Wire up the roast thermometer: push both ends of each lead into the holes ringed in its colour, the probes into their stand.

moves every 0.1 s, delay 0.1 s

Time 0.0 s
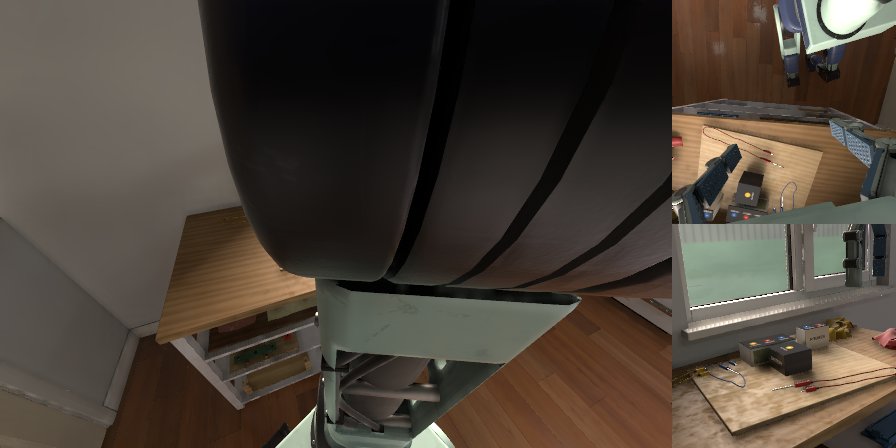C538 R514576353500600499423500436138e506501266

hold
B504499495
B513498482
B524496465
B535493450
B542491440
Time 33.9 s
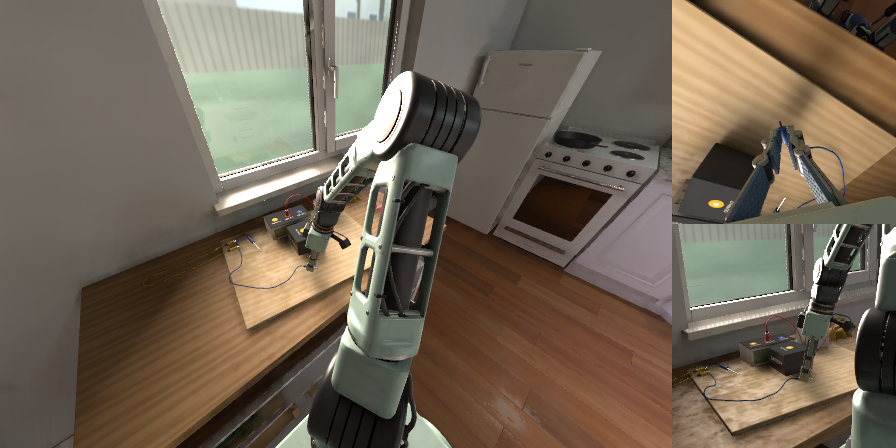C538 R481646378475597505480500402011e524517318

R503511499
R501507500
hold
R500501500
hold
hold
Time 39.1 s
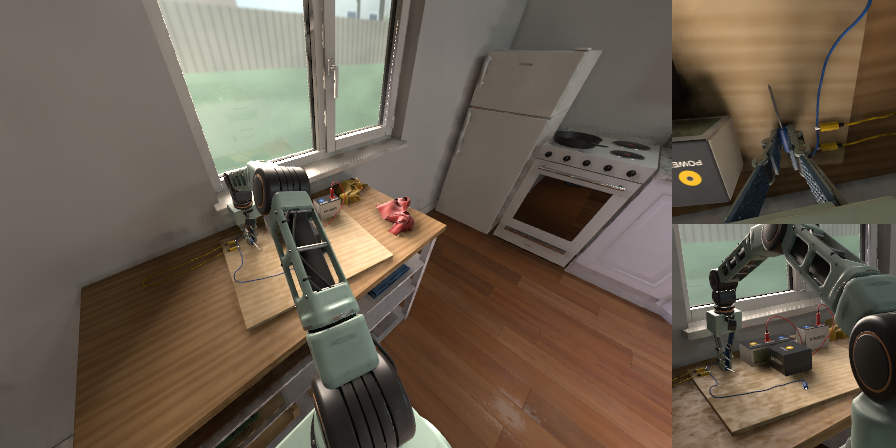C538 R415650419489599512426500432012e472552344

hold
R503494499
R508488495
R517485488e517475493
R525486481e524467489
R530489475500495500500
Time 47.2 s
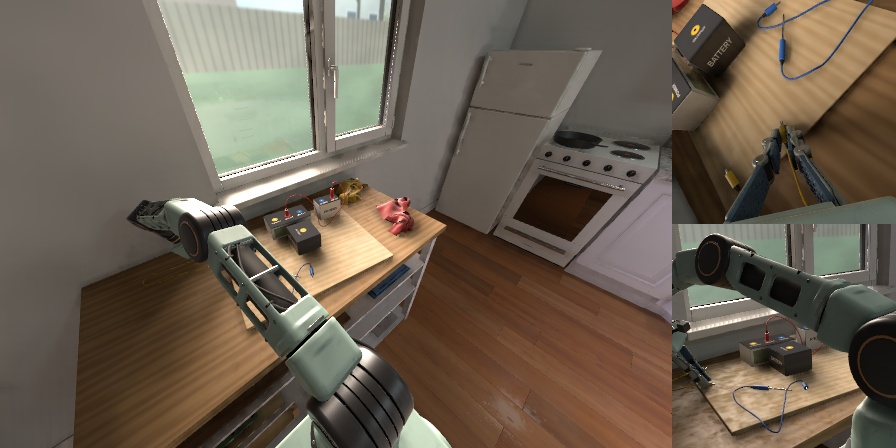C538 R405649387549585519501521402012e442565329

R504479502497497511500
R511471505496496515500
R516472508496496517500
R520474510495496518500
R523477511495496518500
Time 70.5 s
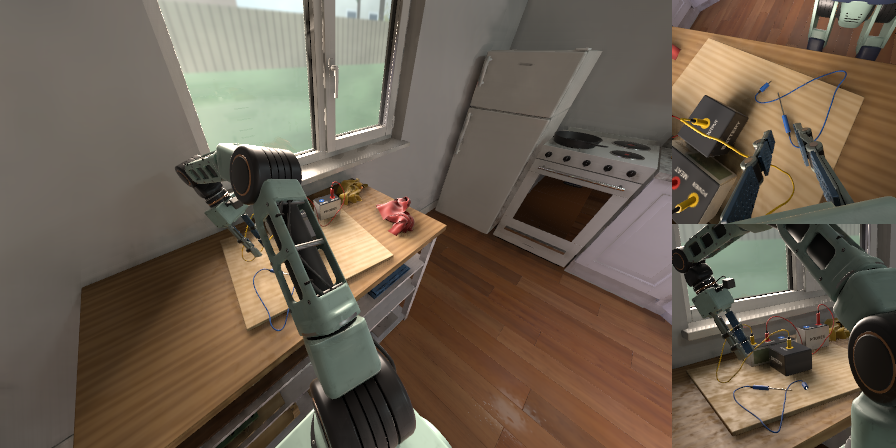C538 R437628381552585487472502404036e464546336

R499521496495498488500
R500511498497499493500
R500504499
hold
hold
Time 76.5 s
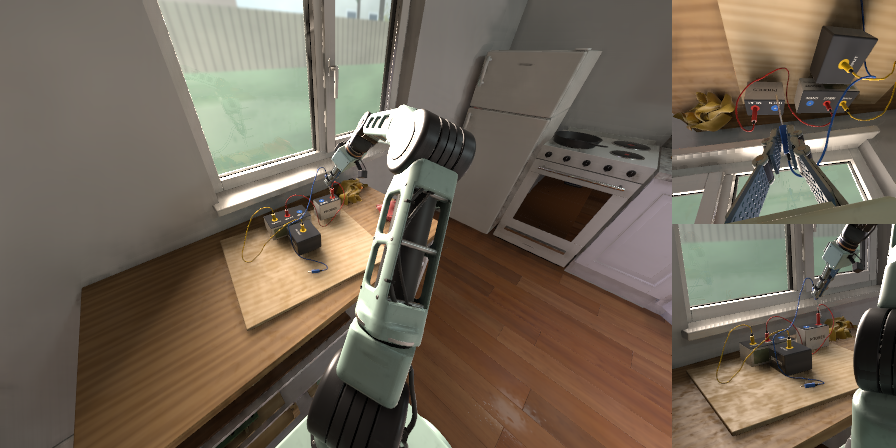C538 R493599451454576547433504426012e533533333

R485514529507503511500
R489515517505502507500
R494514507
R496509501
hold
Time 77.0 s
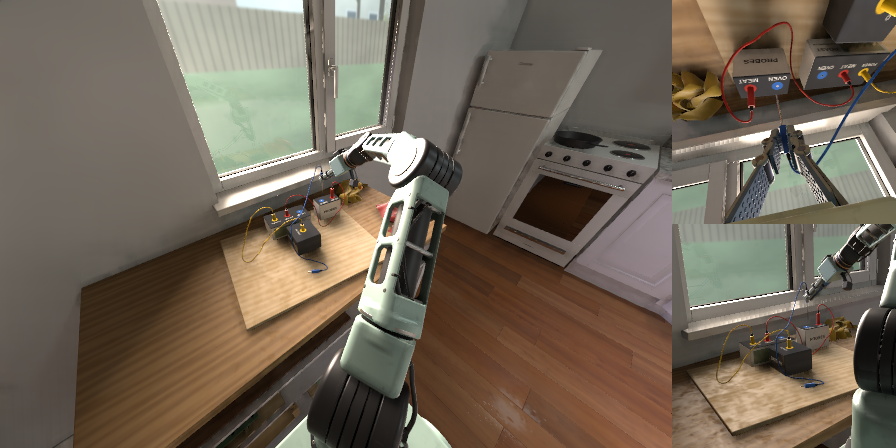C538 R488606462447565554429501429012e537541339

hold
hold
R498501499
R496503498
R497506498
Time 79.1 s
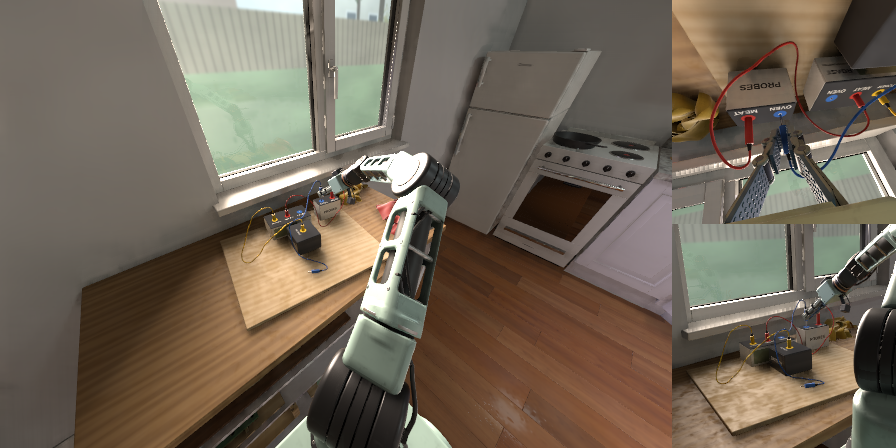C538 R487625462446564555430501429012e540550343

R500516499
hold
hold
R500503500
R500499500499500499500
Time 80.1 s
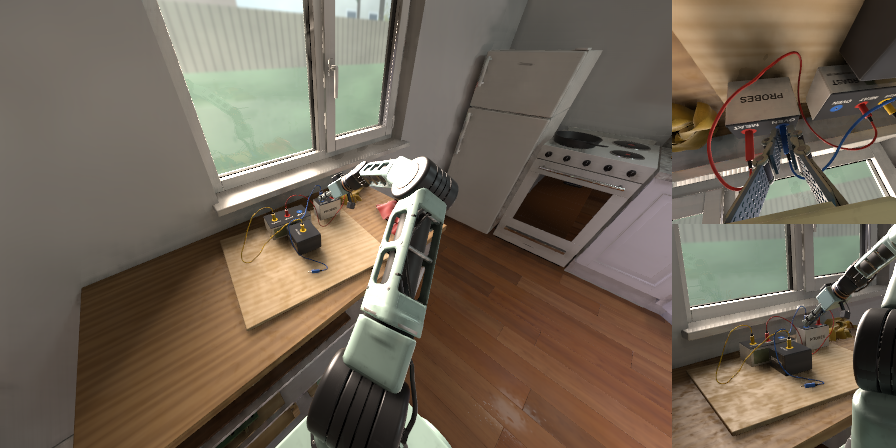C538 R487628461447565554429501429012e540551343

hold
hold
R500501500
hold
hold
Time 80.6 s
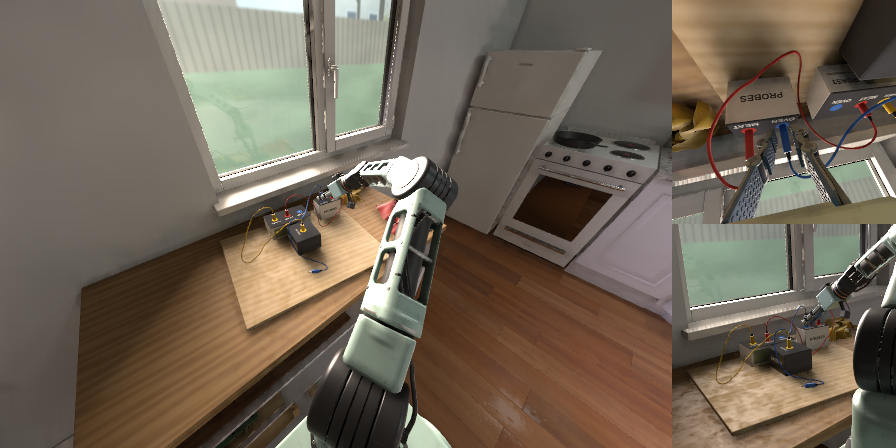C538 R486628461447565554429501429026e540551343

hold
R504493495
R508485490
R509482487497503501500
R508484486492507502500
R507487485488510504500
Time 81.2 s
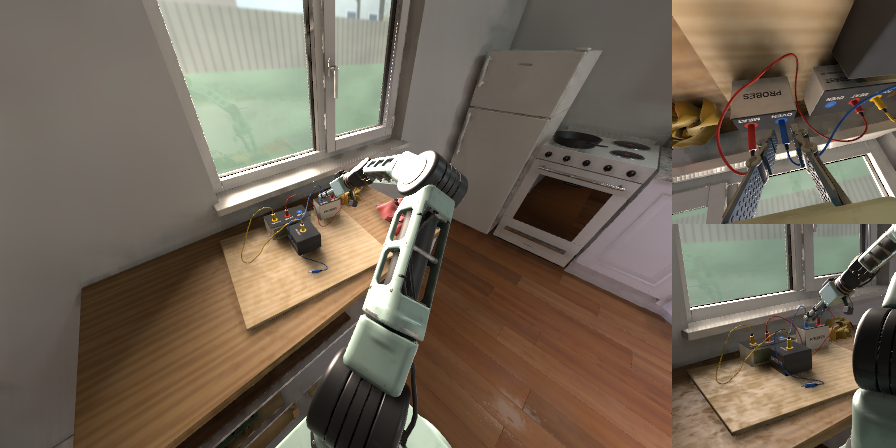C538 R490622457448566554427498432026e540543338

R507488484487511505500
R507490482487512504500
R507490481486512504500
R506492480486512504500
R507494480486512504500
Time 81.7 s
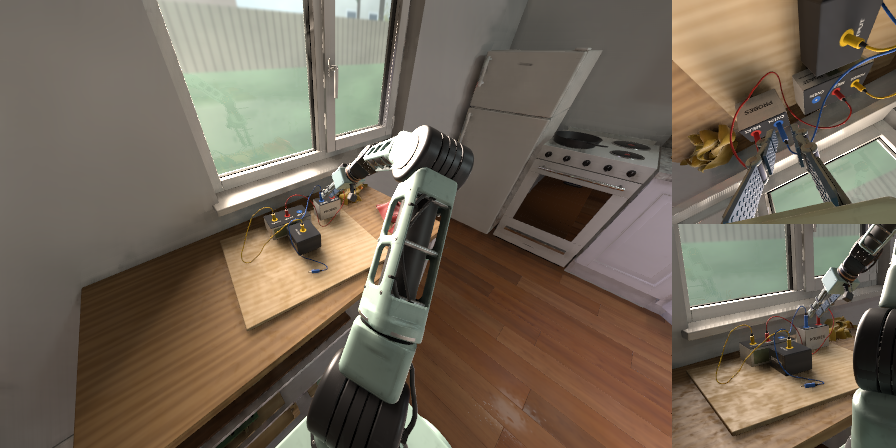C538 R494616447453574548415477453026e534531332

R505495479486513505500
R505496479486513505500
R505497478486512504500
R505497478486512504500
R504499478486512504500
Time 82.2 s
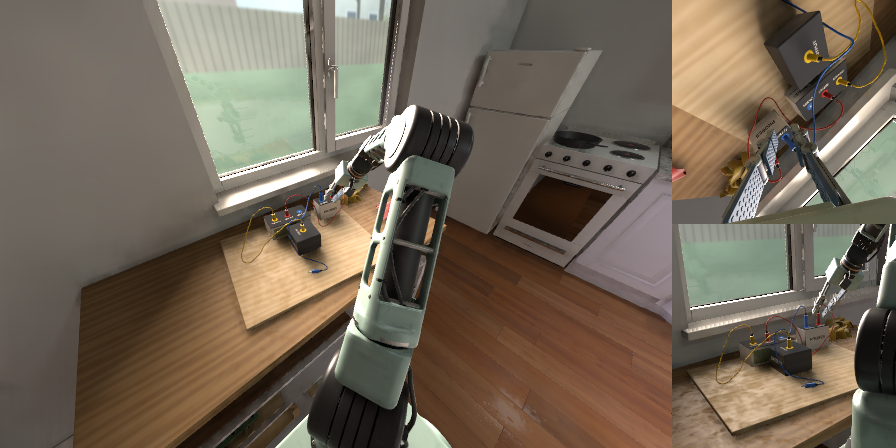C538 R497614436457582539410461483026e528524326

R504500478486512505500
R504500478486512505500
R504501477486512504500
R503502477486512504500
R503503478486512505500
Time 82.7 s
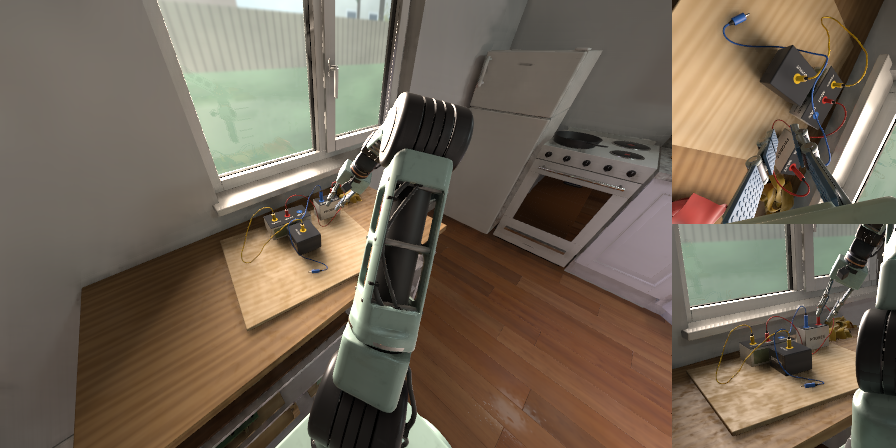C538 R499614423458587527413453516026e525520322

R503503478487512505500
R504504478486512504500
R503504478486512504500
R502506478486512505500
R502506478486512505500e504499497
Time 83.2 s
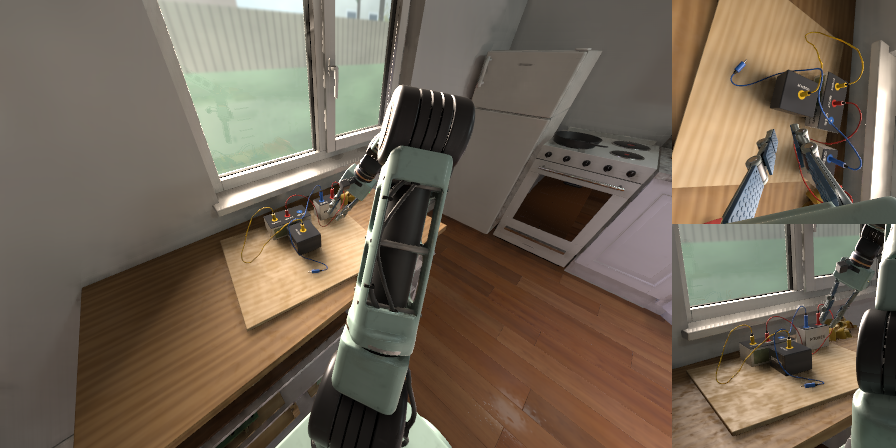C538 R501616411455588515425454548026e524518320

R503506478486513504500
R502507479486512504500
R502507479487512505500
R502509479486512505500
R502509480486512504500
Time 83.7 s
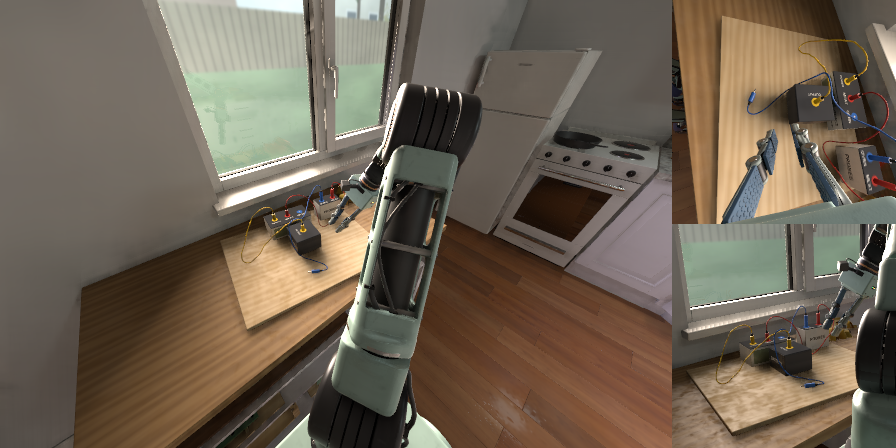C538 R502619399449586505444463574026e526518319

R501511480486512504500
R502511481487512505500
R502512481486512505500
R501513482486513505500
R501515483486513504500
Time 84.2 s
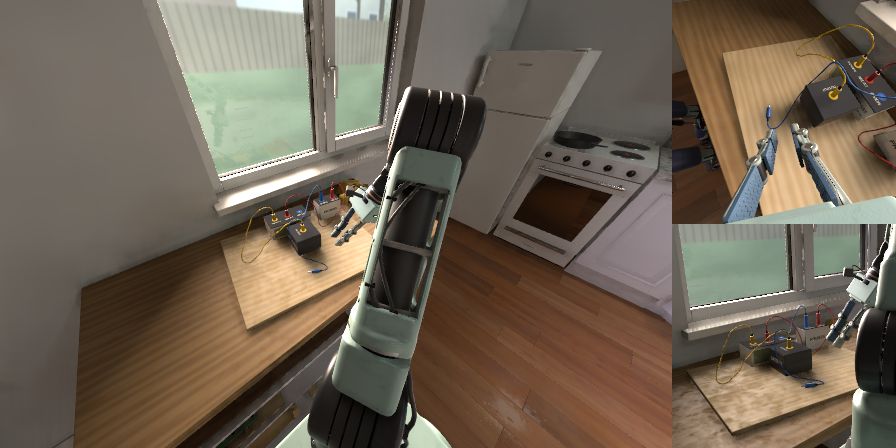C538 R502625388442581496467481592026e528519320

R501517486487512504500
R501518490489510504500
R500517493491508503500
R500511496495505502500
hold
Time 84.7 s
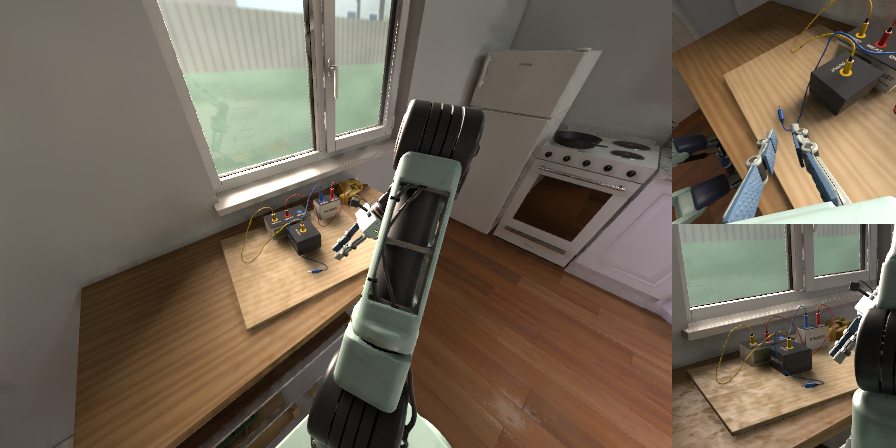C538 R502634382435575491486500599026e531523324

hold
R500500500
R498501500
R488502498500499500500
R477504496
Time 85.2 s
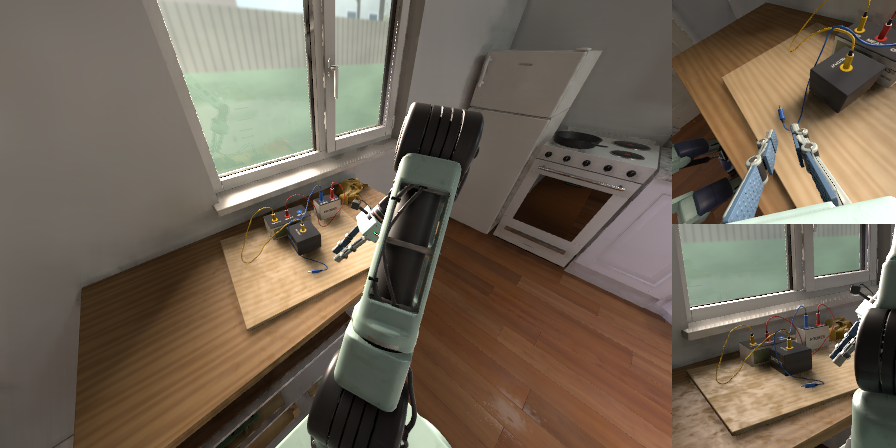C538 R502635382435575492487500599026e530523324

R468509495500499499500
R467515495500498499500
R473522496
R483526497500499500500
R491524498
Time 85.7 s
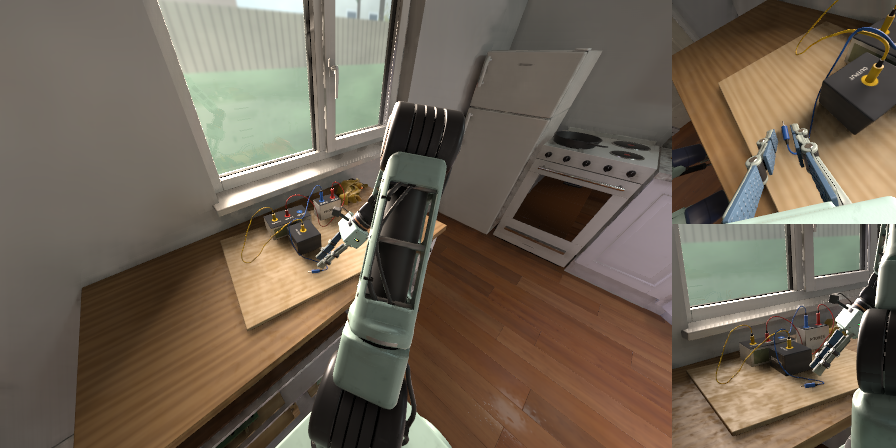C538 R487643380436576490484500599026e526525328

R497519500e507511510
R500512500
R501508500
hold
hold
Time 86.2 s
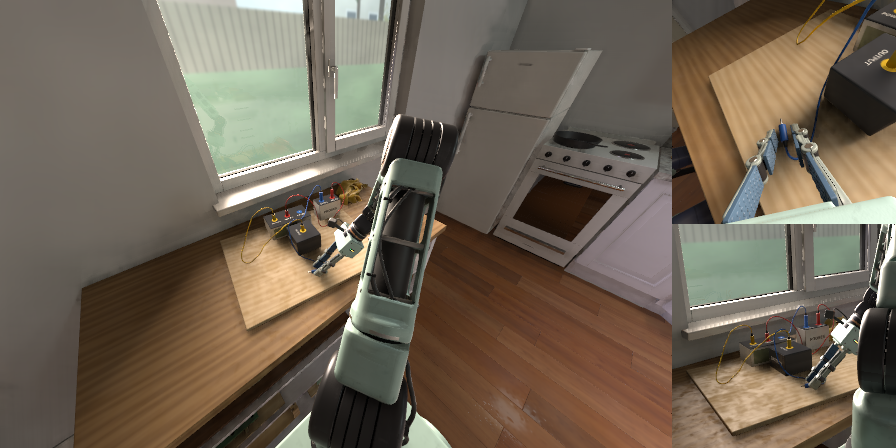C538 R485650380435575489484500599026e528529332

R500504500500500500474
hold
hold
hold
hold
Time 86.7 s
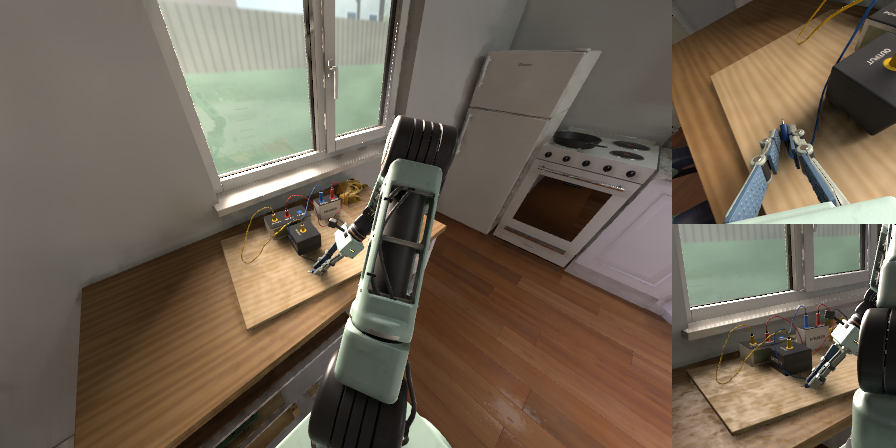C538 R485650379435575489483501599012e528529332

hold
hold
hold
R500492502504497498500
R500481503508493497500
R499474502511490496500
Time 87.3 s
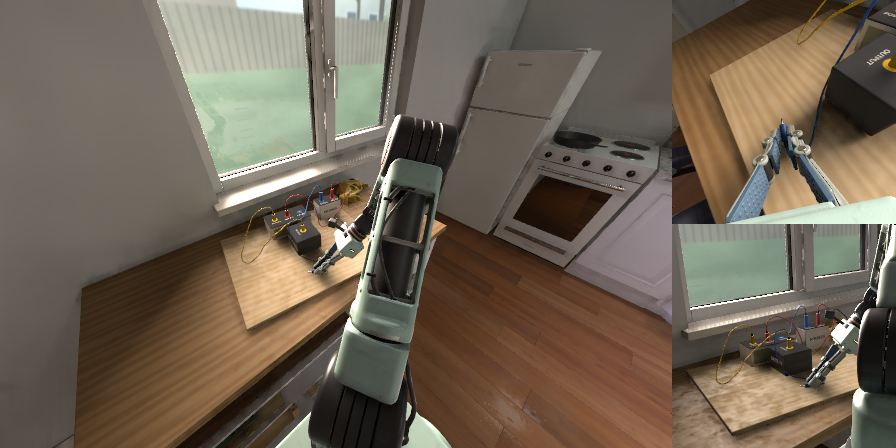C538 R485648379437577490480497598012e527526328

R499472504513488496500
R498473506513487496500
R499473507513487496500
R498474508513487496500
R498474509513487496500
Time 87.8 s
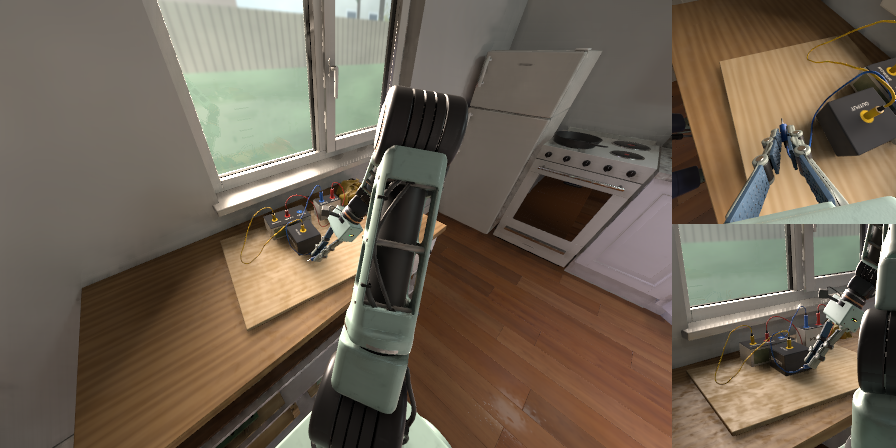C538 R485633383445583496458476588012e521516318

R498475512513487495500
R497476513513488496500
R497477514513488496500
R496477515514487496500
R496478517514487496500
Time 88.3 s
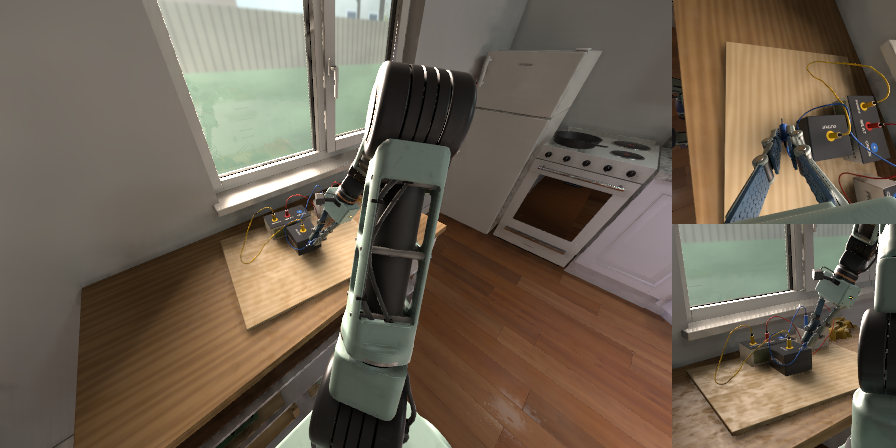C538 R483620389452588505436462567012e517512311

R496479518514488496500
R495480518513488496500
R495480520514488496500
R495483521514488496500
R495484522514488496500
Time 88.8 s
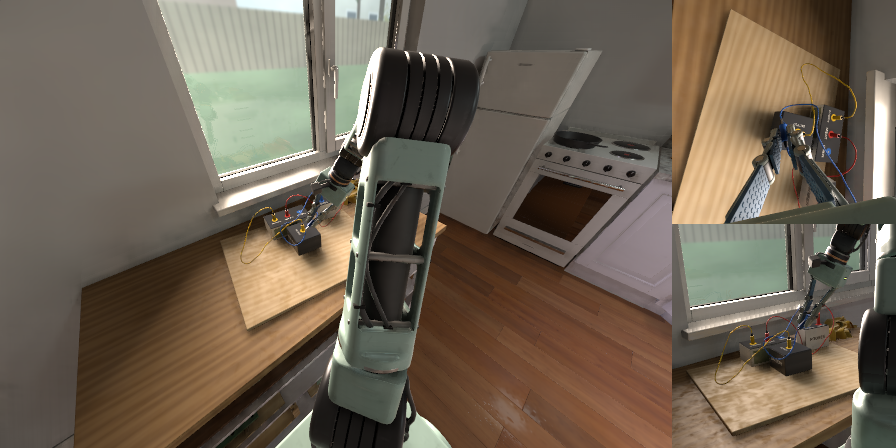C538 R481609400457589517420454538012e516510308

R494485522513488496500
R493486523513488495500
R493488525514488495500
R492489525514487496500
R492491525514487496500
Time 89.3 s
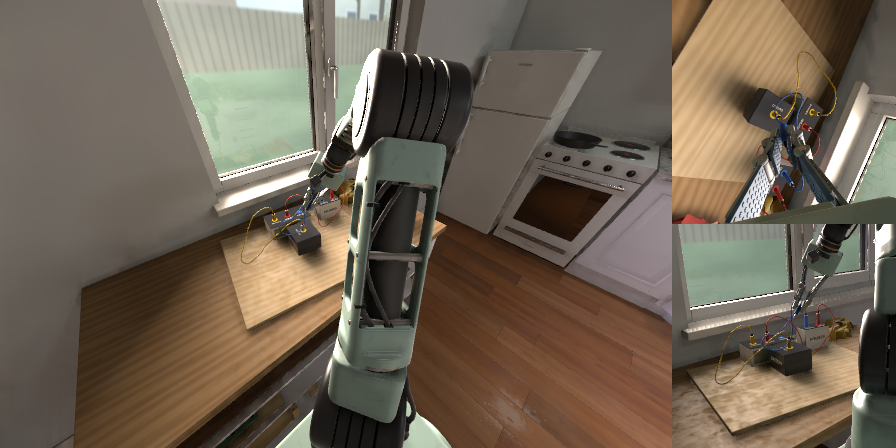C538 R478601413459587529411456506012e515511311

R492493526514488496500
R491496526514488496500e507507511
R491497527514488496500
R492500526514488496500
R490504525514488496500
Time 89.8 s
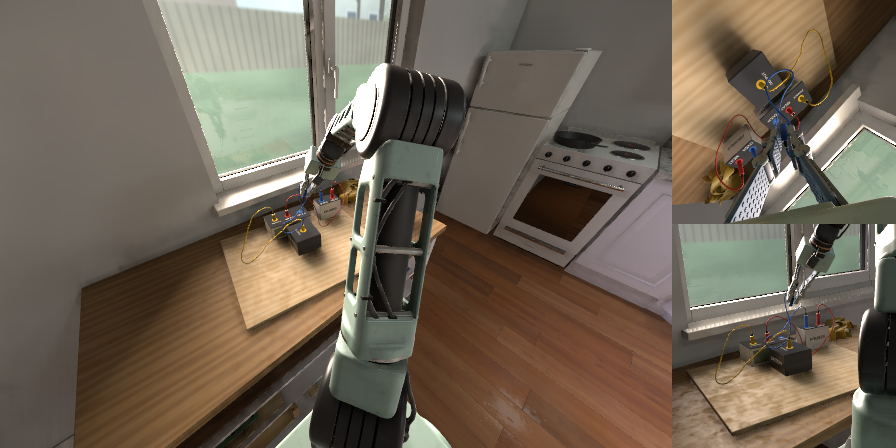C538 R473598427458581540410466474012e518515317

R490507525514488496500
R490510523514488496500
R491514521514488496500
R492517519514488496500
R492520516514488496500
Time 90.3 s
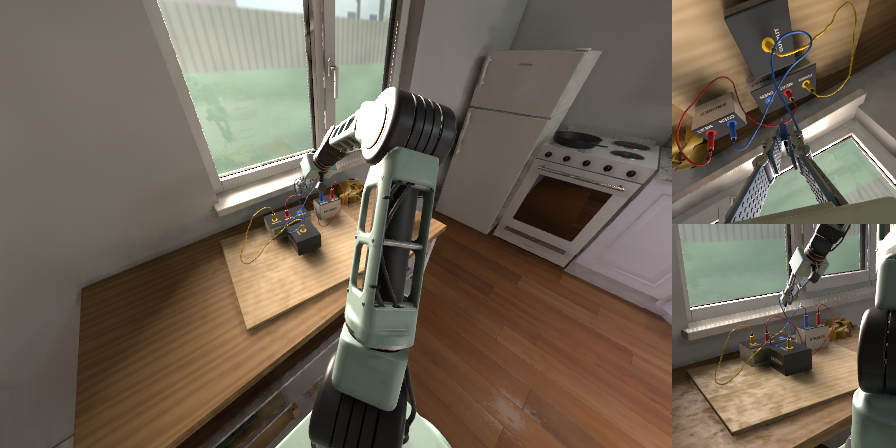C538 R468604440453573549417483446012e523523327

R492522514513488496500
R494524511511490497500
R495525509509492497500
R496526506506495498500
R497526504
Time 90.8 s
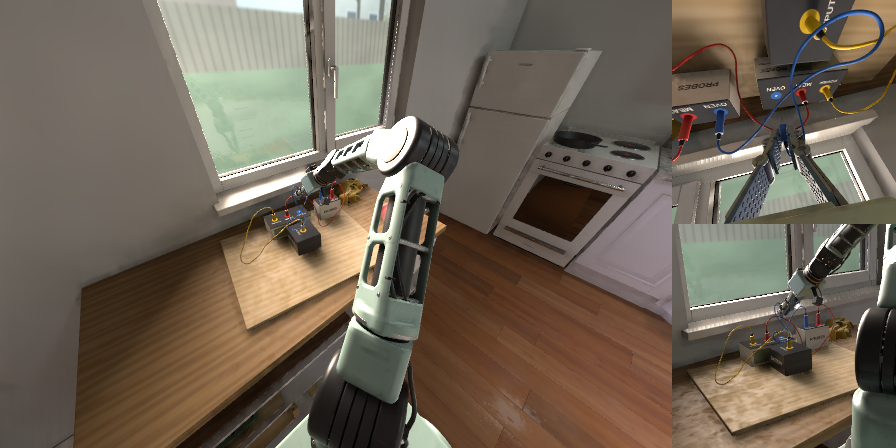C538 R464617446448566554429502430012e531534336

R498522502
R498517501
R499509501
hold
R500500500
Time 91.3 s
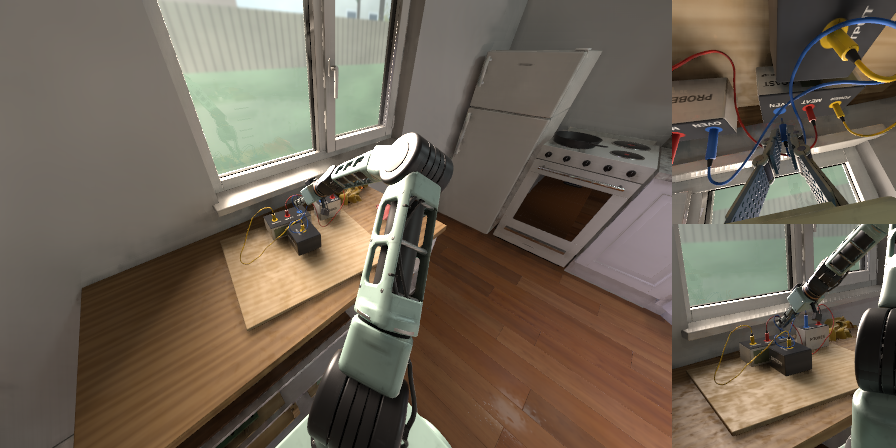C538 R463626447448566554429502429012e532539339

hold
hold
R500504500
R500508500
R500509500
R500507499
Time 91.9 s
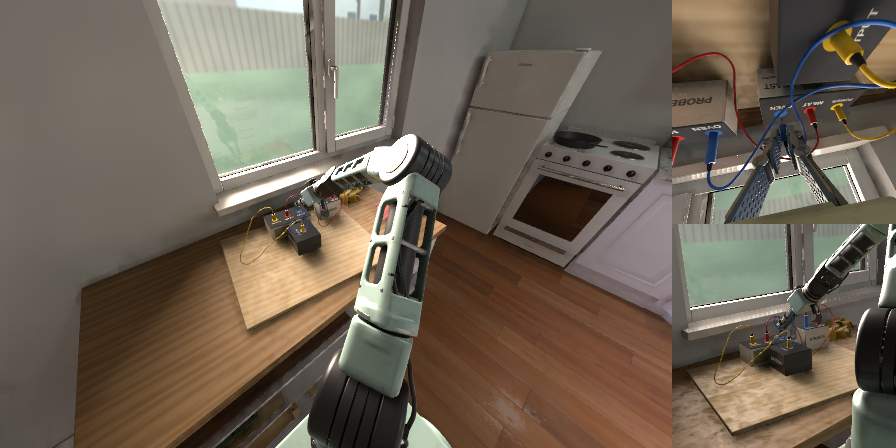C538 R463628447448566554429502429012e533540340

R500508499
R500509500499500500500
R500507500
hold
hold
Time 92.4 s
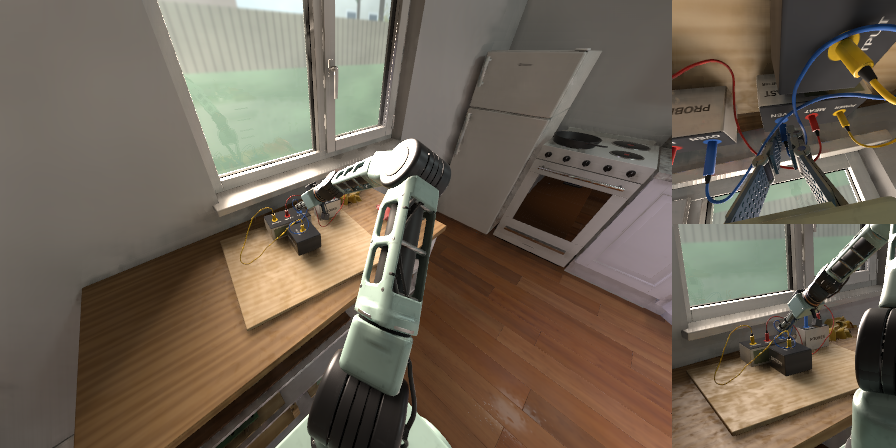C538 R463631447448566554429502429012e533542341

hold
R500506499
R500510499499500499500
R500513499
R500515498
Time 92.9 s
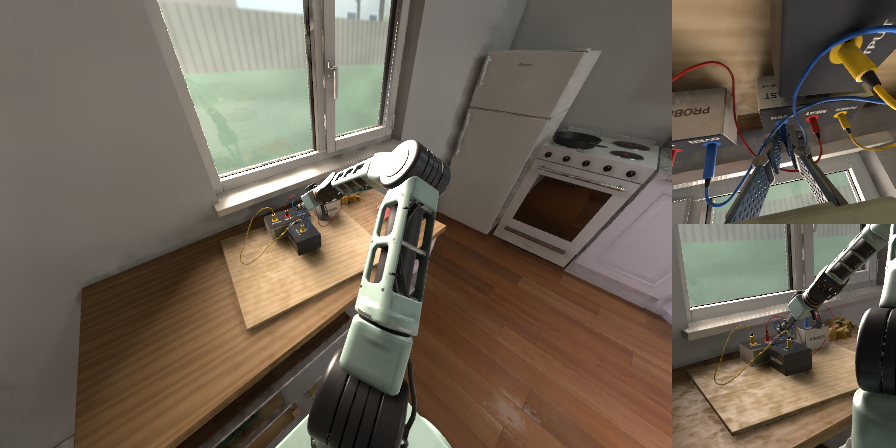C537 R463632448448565555429502429011e533543342

R500514498497499499500
R500511499
hold
hold
R500504500499500499500
R500499501500500499500
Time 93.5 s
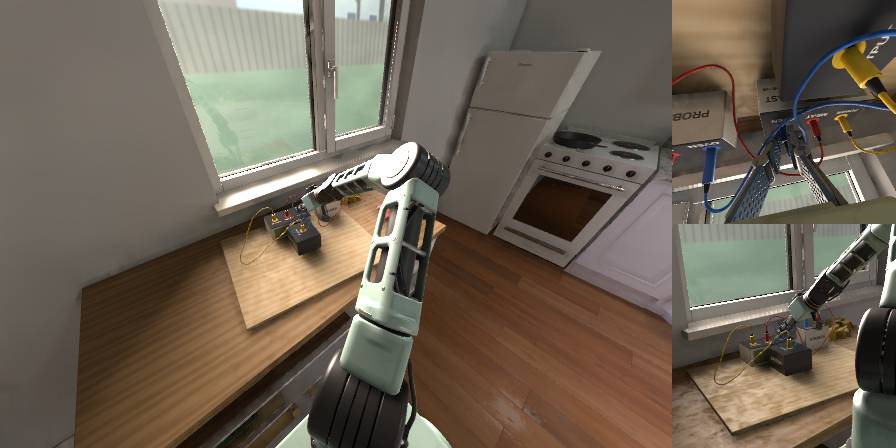C538 R463633448447566554430502429011e534543342

R500498501
R500498501501500500500
hold
hold
R500499501500501500514
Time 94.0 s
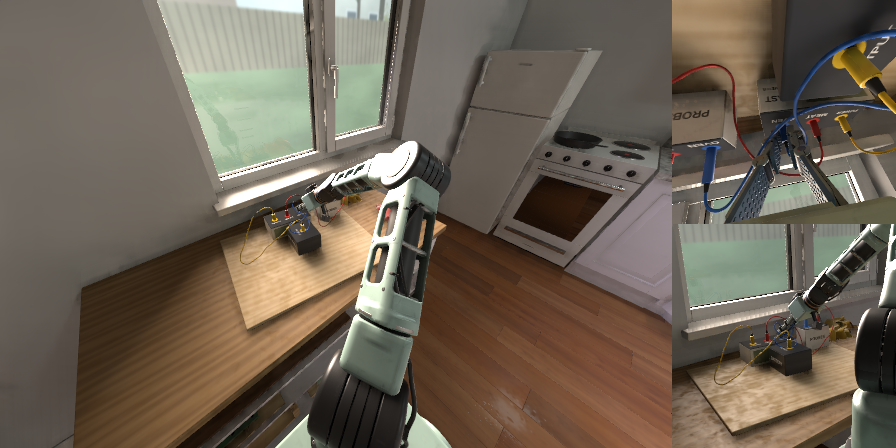C538 R463633447447566554430502429011e534543341

hold
R500501499
hold
hold
hold
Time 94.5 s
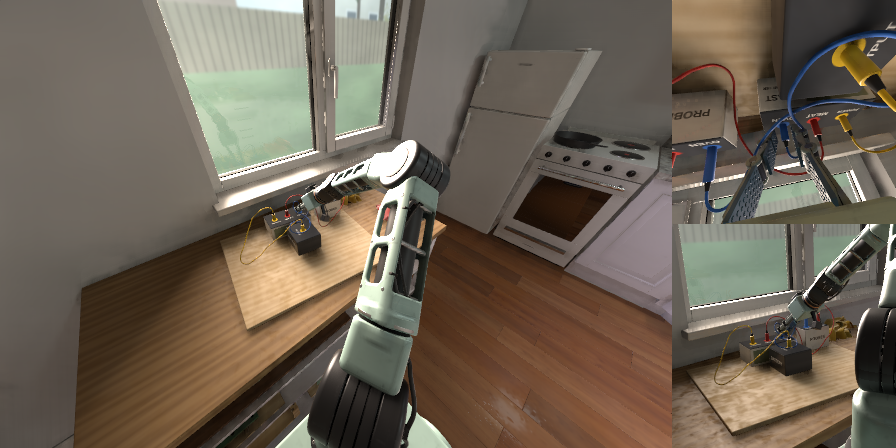C538 R463633447448566554429502430026e533542341

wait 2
R504495495
R510488490
R515480485
R517477483
R519473481500499500500
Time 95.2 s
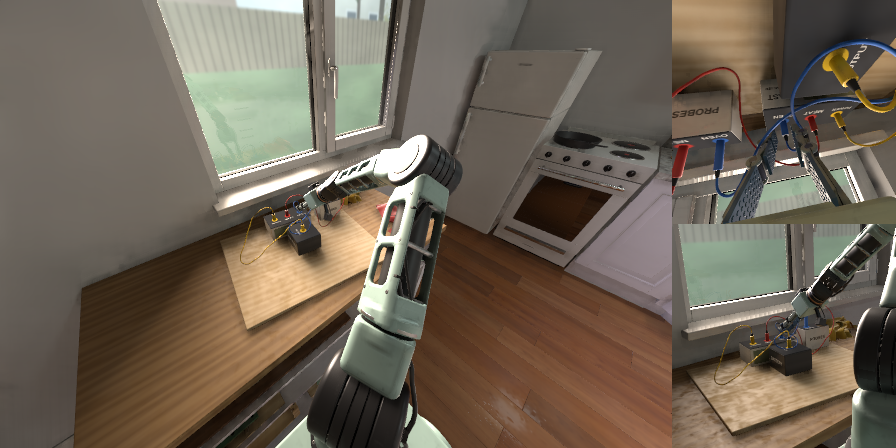C538 R468627442448566555429502430026e538536334

R520470480
R520468480
R519467480
R517467482
R515468484
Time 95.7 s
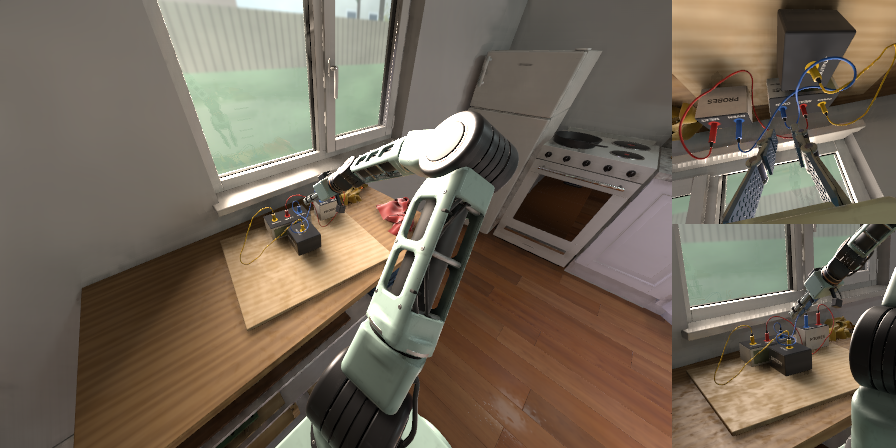C538 R478610431448566555429503429026e543524318

R512473488
R508481492
R504489497
hold
hold
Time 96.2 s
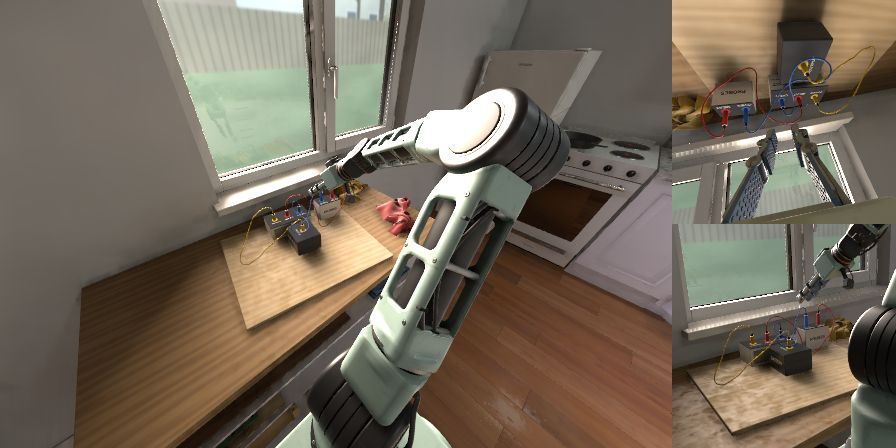C538 R483599426448566554429502429026e543520311

hold
hold
hold
hold
hold
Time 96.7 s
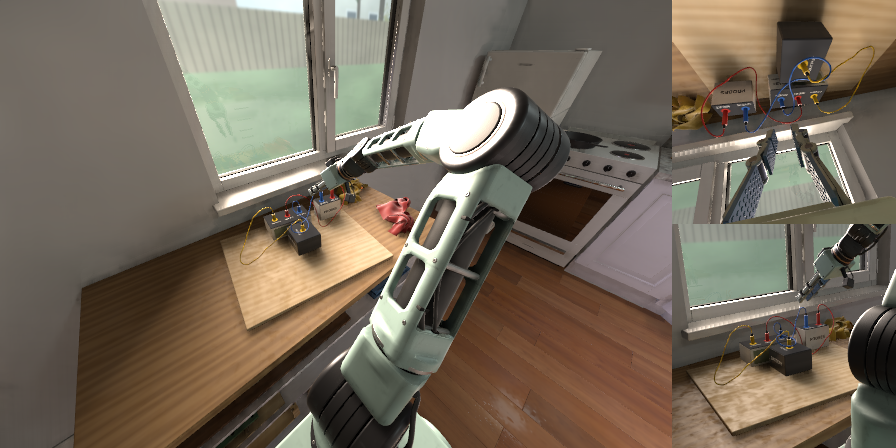C538 R483599427448566554429502429026e543520311

hold
hold
hold
hold
hold
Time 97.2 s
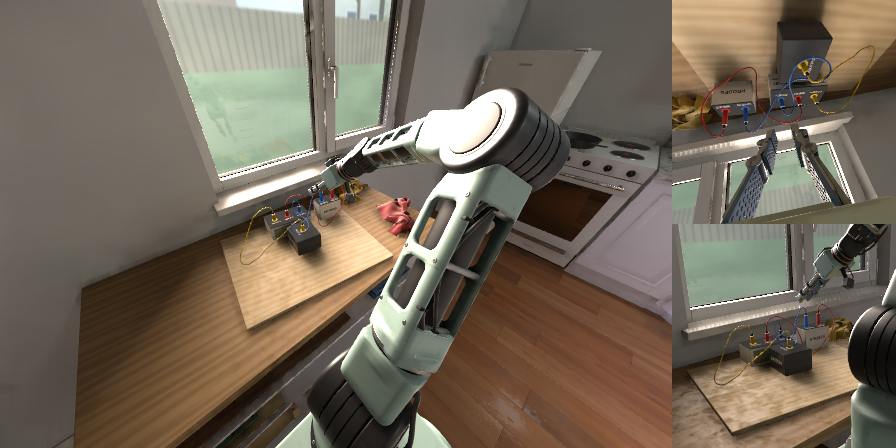C538 R483599427448566554429502429026e543520311

done
